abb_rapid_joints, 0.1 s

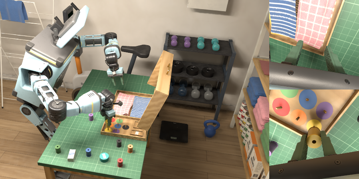R joints 108 52 -89 101 85 -86 5, 507 -277 82, 0 2 -100, 71 -71 -1, 29. L joints 117 26 -90 107 -102 88 -9, 501 72 155, 25 1 -97, -97 0 -25, 50. Torso joints 426. Base. Camera 850 -1573 1280, -11 81 -57, 98 17 4
T_ROB_R: MoveAbsJ [107.5,51.7,-89.0,101.2,85.4,-85.7,4.7], vmax, fine, tool0;
T_ROB_R: g_MoveTo 29.2;
T_ROB_L: MoveAbsJ [116.8,25.7,-89.9,106.6,-102.2,88.5,-8.7], vmax, fine, tool0;
T_ROB_L: g_MoveTo 50.1;
Set_torso [426.4];
Set_base [0.0,0.0,0.0];

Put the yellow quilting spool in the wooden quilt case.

T_ROB_R: MoveAbsJ [106.6,51.6,-89.3,101.3,84.6,-84.9,5.0], vmax, fine, tool0;
T_ROB_R: g_MoveTo 26.9;
Set_base [0.0,-0.1,0.0];
